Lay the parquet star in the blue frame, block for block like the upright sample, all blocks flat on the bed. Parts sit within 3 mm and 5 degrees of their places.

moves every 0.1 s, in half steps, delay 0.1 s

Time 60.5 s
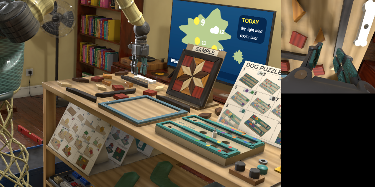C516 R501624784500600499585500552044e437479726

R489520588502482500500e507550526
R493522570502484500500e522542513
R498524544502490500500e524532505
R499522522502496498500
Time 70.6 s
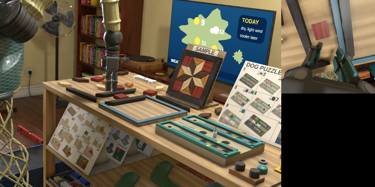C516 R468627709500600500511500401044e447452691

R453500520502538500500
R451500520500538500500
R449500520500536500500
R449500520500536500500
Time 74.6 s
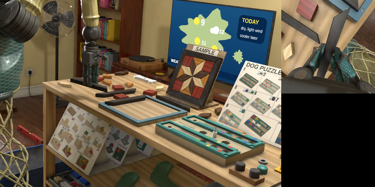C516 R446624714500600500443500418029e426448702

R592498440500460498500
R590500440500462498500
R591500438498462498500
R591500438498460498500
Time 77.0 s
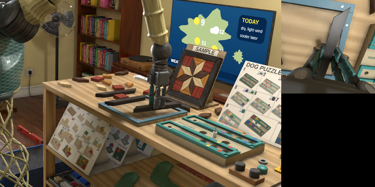C516 R522630662500600500551500414029e481461640

R500524498500498498500
R502524498500496498500
R502514494500494500500
R504504490500490500500
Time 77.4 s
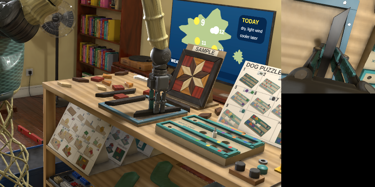C516 R523635662500600500553500415029e484464641

R506498490500490500500
R504498490500490500500
R506500488500488500500
R506500488500488500500
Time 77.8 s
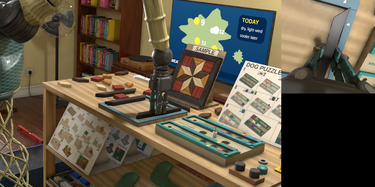C516 R524635660500600500559500419029e485465638

R504502490500492500500
R502502494500494500500
R502502498
hold
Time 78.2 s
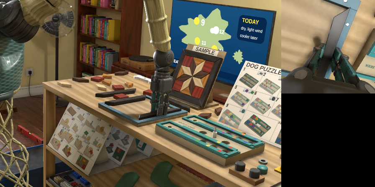C516 R525636658499600501564501423029e486466635

R500498500
hold
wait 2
R498498500498500500511
hold
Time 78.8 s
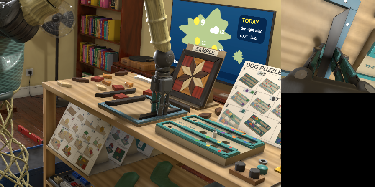C516 R525636658499600501564501423029e486467634

R500500500
R500500500
R498492500
R498480502
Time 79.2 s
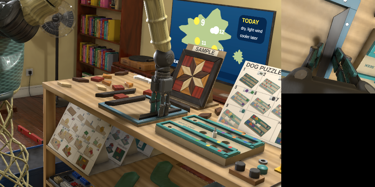C516 R525636658499600500564500423040e486467635

R489468514500500498505
R477460535
R462462561500500500500
R451476580
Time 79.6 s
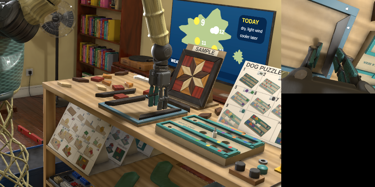C516 R522629663500600500564500423045e482462637

R446488588500502500500
R446496590
R444498592500502500500
R444500590
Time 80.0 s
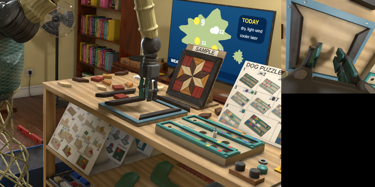C516 R511627681501600500563499422045e475457653

R444500590502502502500
R446498590502502502500
R446498588502502500500
R444500588
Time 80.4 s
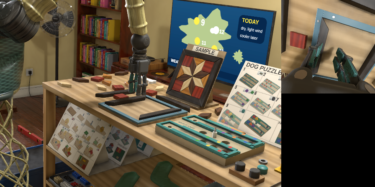C516 R499627701500600500562500421045e468457670

R444500590500502500500e466504561
R446498590e464504559
R449500586502502500500e462504557
R451502580e464508555
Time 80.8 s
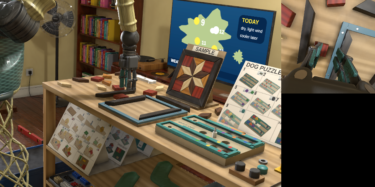C516 R487627720501600499561499421045e459457685

R455506572502502502500
R461508565
R472514547
R485520525500502500500
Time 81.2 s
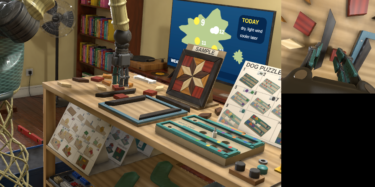C516 R478629735500600500560500420045e451459696

R494516512
R498508504
hold
hold
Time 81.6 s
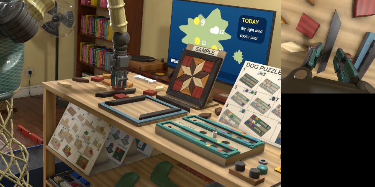C516 R476632738500600500559500419045e450462701

hold
R500506502500500500492
R500516502
R500526500
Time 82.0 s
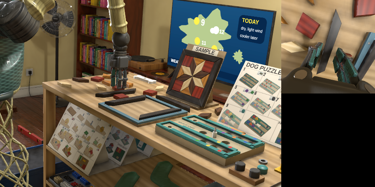C516 R476632738500600500559500419040e450462701

R498530500
R498526502
R498518500
R500508500
